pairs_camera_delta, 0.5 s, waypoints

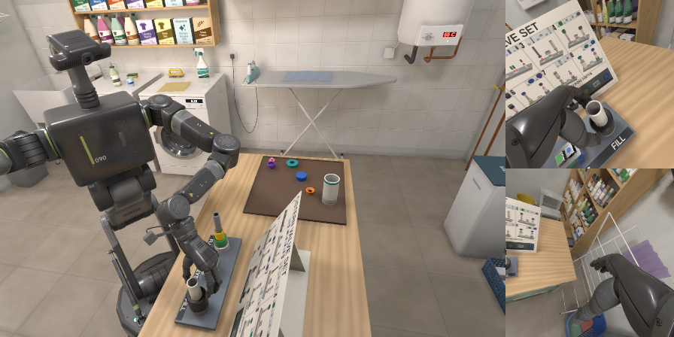R -443 118 465, 6 82 57, 59 43 -68, 96, tips 15 -12 123, 21 106 124, 4 106 125, -13 107 122, -28 104 102. L -146 322 781, -9 93 35, -88 -24 41, 58, tips 15 -9 124, 24 -83 126, 7 -82 125, -10 -42 56, -22 -42 51. Base. Camera 1654, -6 -82 -57

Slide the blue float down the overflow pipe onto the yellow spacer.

R: position x=+1 y=-1 z=+1 rotation rx=-0.1 ry=+0.0 rz=+0.1 | L: position x=+102 y=-141 z=+92 rotation rx=+3.1 ry=-2.8 rz=-3.3 grip=+7 thumb thumb_x=+0 thumb_y=+2 thumb_z=+0 index index_x=+0 index_y=-4 index_z=+0 middle middle_x=+0 middle_y=-4 middle_z=+0 ring ring_x=+0 ring_y=+2 ring_z=+9 little little_x=+0 little_y=+2 little_z=+7
